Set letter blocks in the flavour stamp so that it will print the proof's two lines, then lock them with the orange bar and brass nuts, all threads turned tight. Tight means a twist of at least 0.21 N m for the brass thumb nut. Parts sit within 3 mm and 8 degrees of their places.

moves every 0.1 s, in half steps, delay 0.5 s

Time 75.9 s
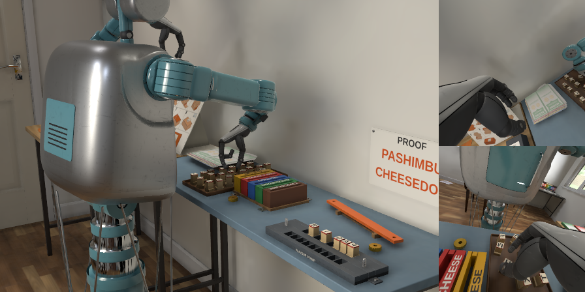C514 R507629701501594465400500495015t516526624i515568626m507544574e525564655 L458539752500600500423500436039t515481624i524426625m506426625e390532772

R497500497
R494504491500502500500
R494518493
R497530497
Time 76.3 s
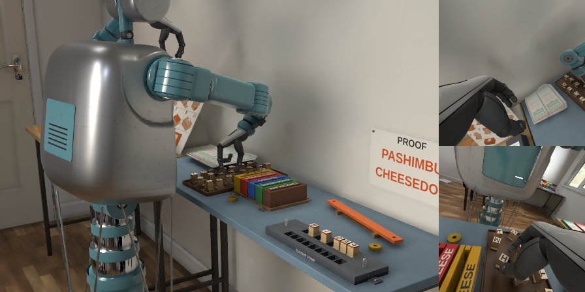C514 R507631701502594466400500495015t516526624i515568626m507544574e524565656 L458539752500600500423500436039t515481624i524426625m506426625e390532772

R498528499
R500520498t500502501i500496500
Rt500504500i500494500
R500504500t500505500i500494500
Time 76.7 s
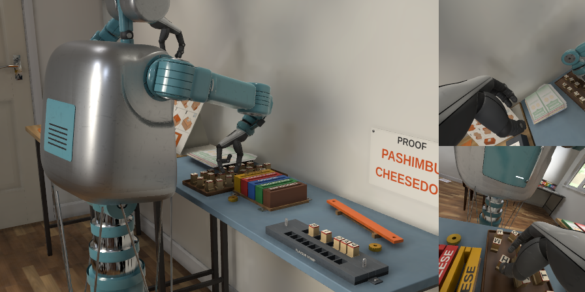C514 R506633699502594466400500496015t516526624i515568626m507544574e525566654 L458539752500600500423500436039t515481624i524426625m506426625e390532772

Rt499505500i500494500
Rt499504500i500494500
Rt499500500i500497500
Rt500506498i501492497
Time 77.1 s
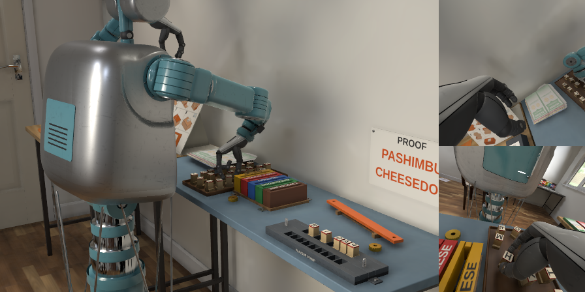C514 R506636699501594466400500496010t516528625i515564626m507544574e523568655 L458539752500600500423500436039t515481624i524426625m506426625e390532772

Rt501514495i502486494m500500497
R500498500t502520493i503483492
R500486500i503484494m500500497
R500470500i503483494m500500497
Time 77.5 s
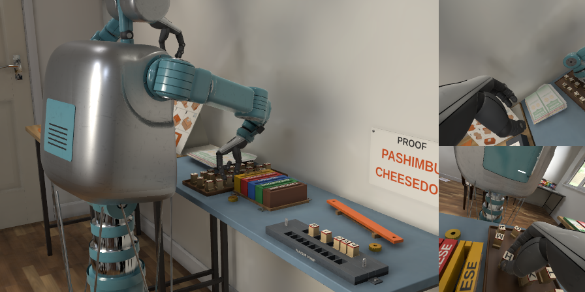C514 R506636699501594466400500496007t515530625i515561626m507544574e523568655 L458539752500600500423500436039t515481624i524426625m506426625e390532772

R500444500t502518494m500500497
R501424498m500500497e530456487
R508430484500498500500e534456478
R518452461500496500500m500500497
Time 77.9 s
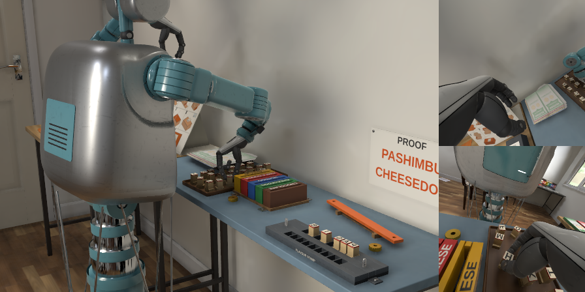C514 R506635699502594466400500496005t515532624i516559625m507544571e523568655 L458539752500600500423500436039t515481624i524426625m506426625e390532772

R534476426500492500500
R548492396500490498500
R554500380500488498500m500500497e557486394
R556500378498488499500e547482394
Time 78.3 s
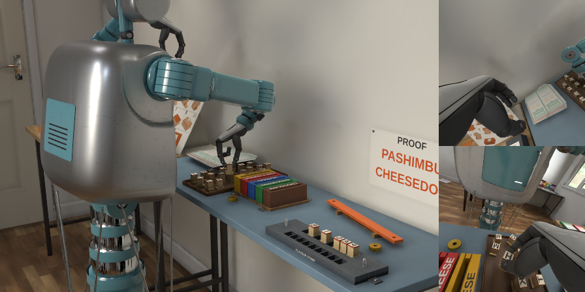C514 R506622698502594466400500495005t515532624i516559625m507544568e529560652 L458539752500600500423500436039t515481624i524426625m506426625e390532772

R556500378498486499500e537484395
R556500378500486498500e526486393
R555500376500486498500e518484391
R555500376500488498500e510484393
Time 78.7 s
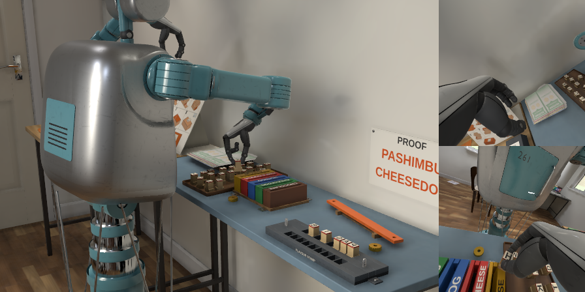C514 R515619679506594467401502488005t515532624i516559625m507544565e541557634 L458539752500600500423500436039t515481624i524426625m506426625e390532772

R556502378498488499500e502484395
R556500378498488499500e495482399
R556500378500486498500
R554500379500486498500
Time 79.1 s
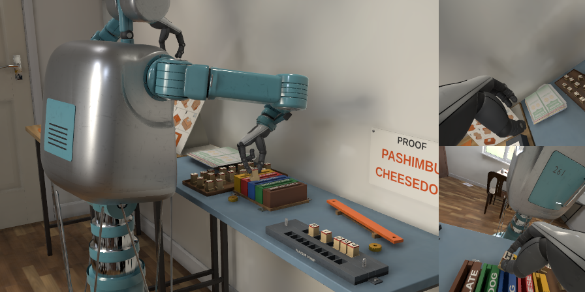C514 R527619653510594468402504479005t515532624i516559625m507544563e547554611 L458539752500600500423500436039t515481624i524426625m506426625e390532772

R556500378500488498500
R556500378500488498500t503518494m500501499
R556500378500486498500
R556500378500486498500
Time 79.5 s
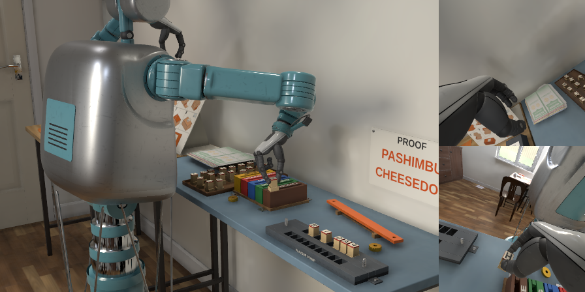C514 R539619628514594469405505470005t515532624i516559625m507544563e546550588 L458539752500600500423500436039t515481624i524426625m506426625e390532772

R556500378499488496500
R556500380499488496500
R552500387500488498500
R547502401500488498500
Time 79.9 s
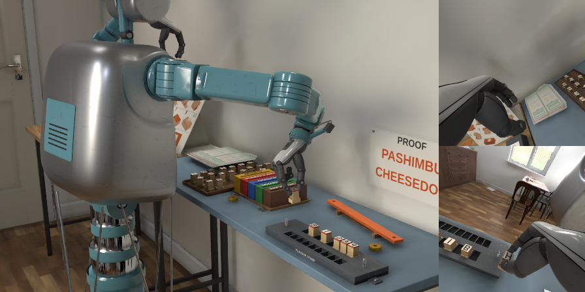C514 R551619602518594472408506461005t515532624i516559625m507545562e539548569 L458539752500600500423500436039t515481624i524426625m506426625e390532772

R532514435
R516528472
R505532495
R500526502
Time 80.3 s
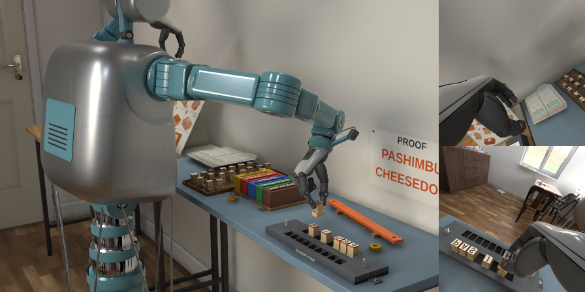C514 R563619575522594474412507453005t516532624i516559625m507545562e531547556 L458539752500600500423500436039t515481624i524426625m506426625e390532772

R500514500
R500506500
hold
hold
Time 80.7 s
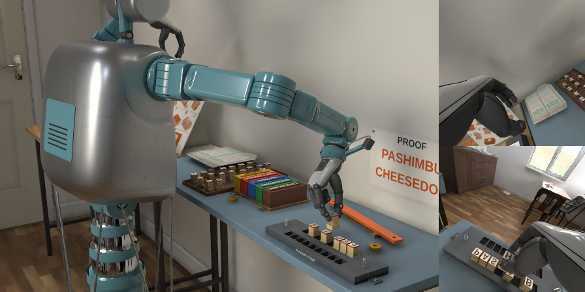C514 R566624568523594474413508451005t516532624i516559625m507545562e529547555 L458539752500600500423500436039t515481624i524426625m506426625e390532772

hold
R498510500
R499522502
R499530502501502498500
R500528500
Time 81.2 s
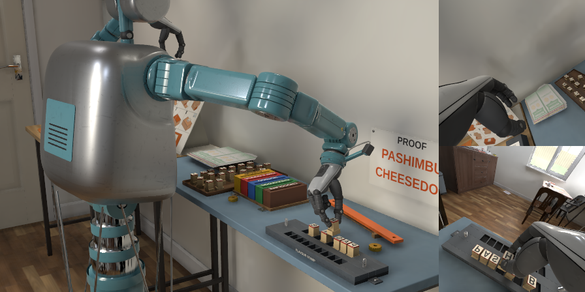C514 R566626569523594474413508451005t516532624i516559625m507545562e530548555 L458539752500600500423500436039t515481624i524426625m506426625e390532772

R500520500e511498512
R500514500e509498510
R498506499500500500500
R495504495499500502500
R500504500494500510500
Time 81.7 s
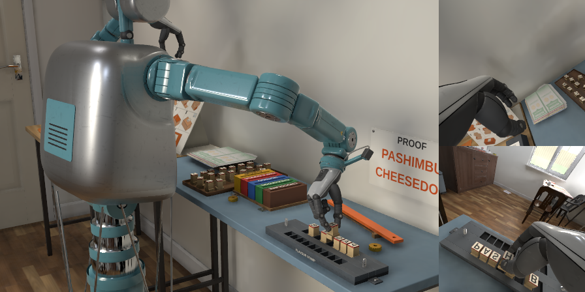C514 R566630569524594474413509452005t516532624i516559625m507545562e531549557 L458539752500600500423500436039t515481624i524426625m506426625e390532772

R507508504492500516500
R507508504493500514500
hold
hold
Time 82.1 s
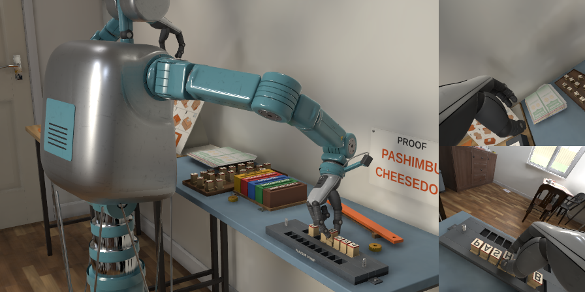C514 R565633568523594474413508452005t516532624i516559625m507545562e532548558 L458539752500600500423500436039t515481624i524426625m506426625e390532772

hold
hold
R500504502499500502500
R502508501497500505500t502513496i502487495
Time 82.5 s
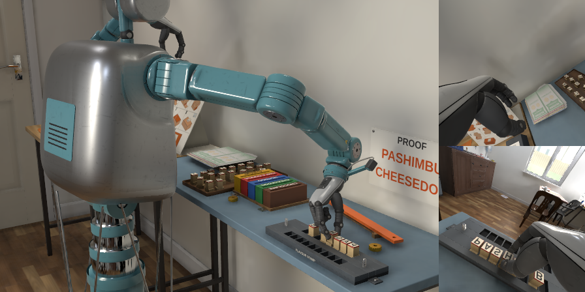C514 R566634569515594470413499452005t516532624i516559625m507545562e535550563 L458539752500600500423500436039t515481624i524426625m506426625e390532772

Rt501505499i501495499
Rt500499500i500501500
Rt500499500i500501500
Rt500498500i500501500
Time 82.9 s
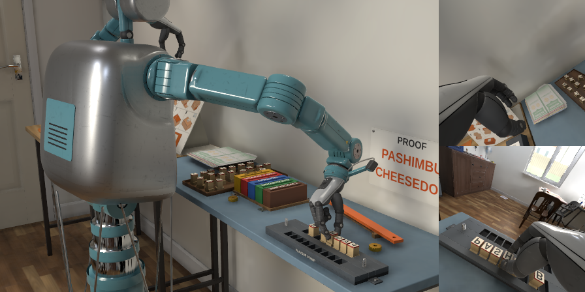C514 R566634569515594470413499452005t516532624i516559625m507545562e535551563 L458539752500600500423500436039t515481624i524426625m506426625e390532772

Rt500498500i500502500
Rt500495500i500507500m500500502
hold
Rt499498500i499504500m500499507
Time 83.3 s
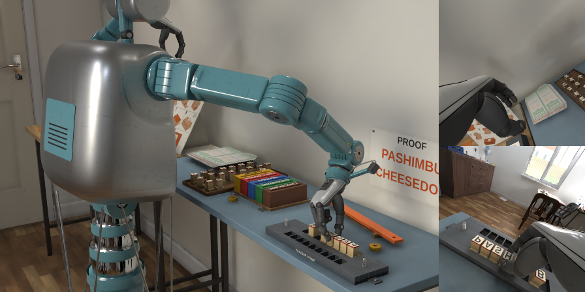C514 R566635569513594469413496452007t516531624i516561626m507545562e536551565 L458539752500600500423500436039t515481624i524426625m506426625e390532772

hold
R500498500m499500506
R500484500m499500502
R500466502t500499500i500501499m499500502
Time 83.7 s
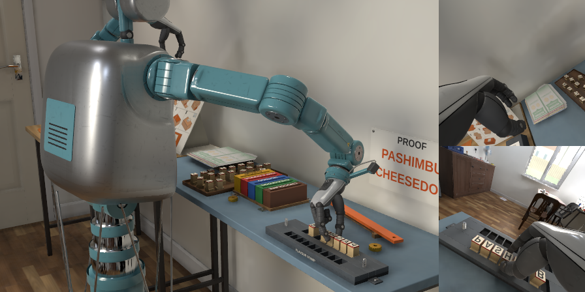C514 R566635569513594469413496452013t516527624i516565626m507545563e536551565 L458539752500600500423500436039t515481624i524426625m506426625e390532772

R497446507500504500500m500500502
R490438519502508500500i500501500
R471458552504522501500m500500502
R454484585507536503500m500500502
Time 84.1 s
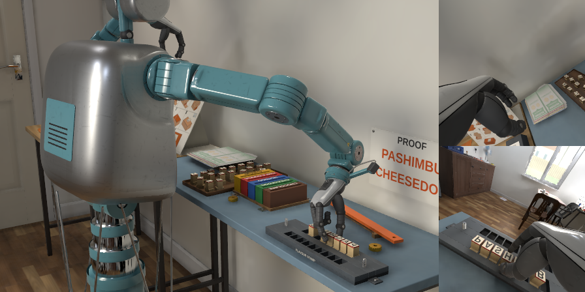C514 R566635569513594469413496451015t515526624i515568626m506544570e536551564 L458539752500600500423500436039t515481624i524426625m506426625e390532772

R445498605507546504500
R440502613509550504500
R436502614511550502500m500500501e513500522
R434502614510550500500
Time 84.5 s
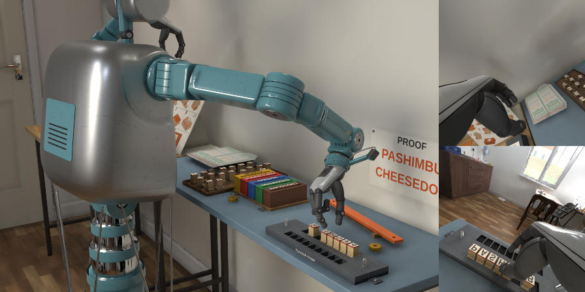C514 R565624572513594469411497455016t515525624i515569625m506544572e534548561 L458539752500600500423500436039t515481624i524426625m506426625e390532772

R437502616512550499500
R437502616512550499500
R437502616512552497500
R435502616510552498500e507502513
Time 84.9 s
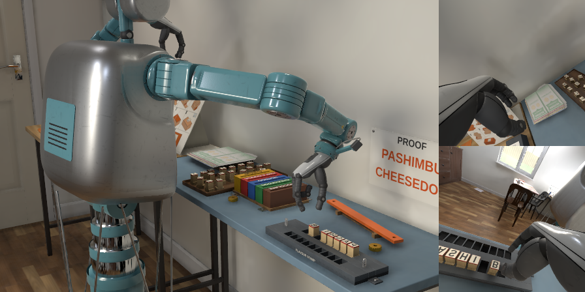C514 R551623597500596473401498490016t515525624i515569626m506544574e537549566 L458539752500600500423500436039t515481624i524426625m506426625e390532772

R434502614510550498500e511500520
R435502616511550495500
R435502616511552493500
R433502616509552494500
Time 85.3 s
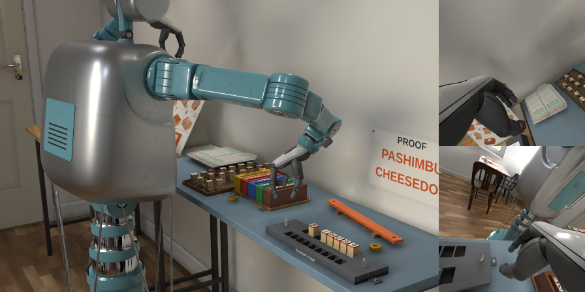C514 R538624621494598481403499525016t515525624i515569626m506544574e539550569 L458539752500600500423500436039t515481624i524426625m506426625e390532772

R435504616509550494500
R435504616508550492500e523502564
R436502612508548492500e523506579
R435500608508546492500e513534583
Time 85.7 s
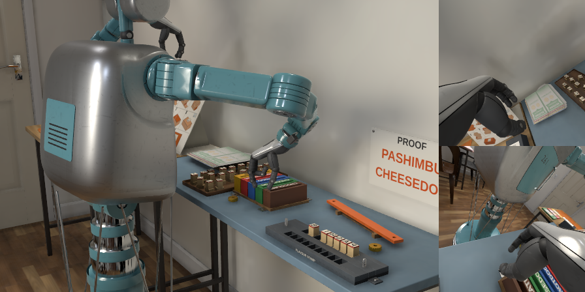C514 R524624645493599490418500558016t515525624i515569626m506544574e541551573 L458539752500600500423500436039t515481624i524426625m506426625e390532772

R439508601506542492500e503566582
R446516595506540492500e493574584
R462524566505530495500
R481528533
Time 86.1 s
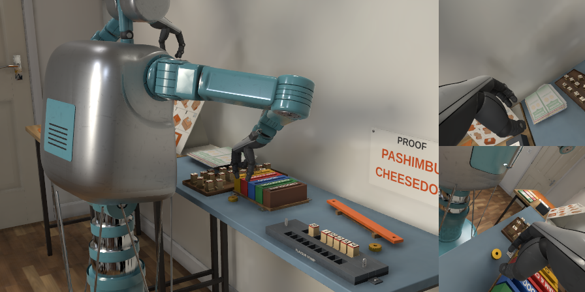C514 R512624665495600495440501580016t515525624i515569626m506544574e545552587 L458539752500600500423500436039t515481624i524426625m506426625e390532772

R496524509502504500500
hold
hold
hold
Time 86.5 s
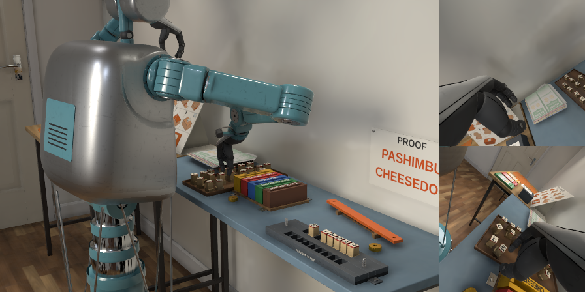C514 R500627686500600499467501594016t515525624i515569626m506544574e545564603 L458539752500600500423500436039t515481624i524426625m506426625e390532772

hold
R493502504
R487506507
R489518507
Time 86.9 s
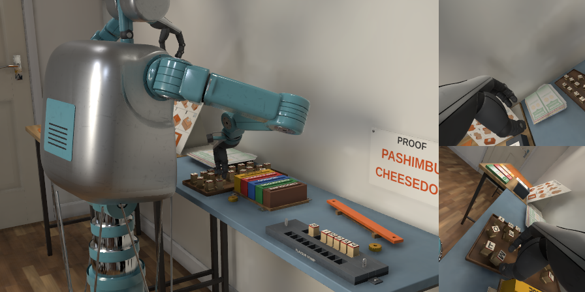C514 R500630688500600500468500595016t515525624i515569626m506544574e544567604 L458539752500600500423500436039t515481624i524426625m506426625e390532772

R495530503
R496530501
R498522500t500502500i500496500
Rt500504500i500494500
Rt500504500i500494500
